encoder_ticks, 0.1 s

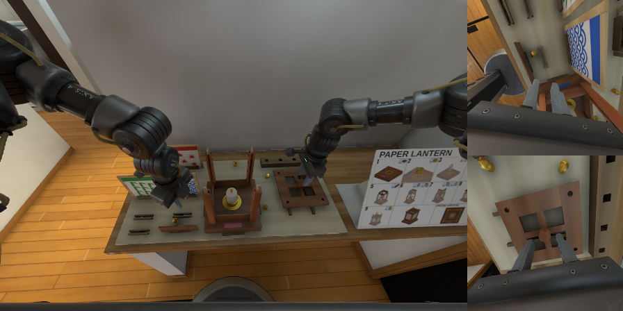R joints 100 33 -124 101 -61 4 62, 521 -279 93, 0 0 -100, 100 7 0, 44. L joints 110 21 -123 133 -58 -5 78, 394 161 151, 4 -3 -100, 89 -46 5, 24. Torso joints 699. Base. Head 0 48. Camera 129 -8 658, 67 0 -74, 0 -100 -1
3191,2418,637,3193,1356,2089,2756,44,3298,2289,651,3557,1390,1990,2934,24,699,0,0,2048,2048,2593

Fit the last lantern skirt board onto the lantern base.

3191,2418,637,3193,1356,2089,2756,44,3251,2294,626,3599,1381,1925,3186,24,699,0,0,2048,2048,2593
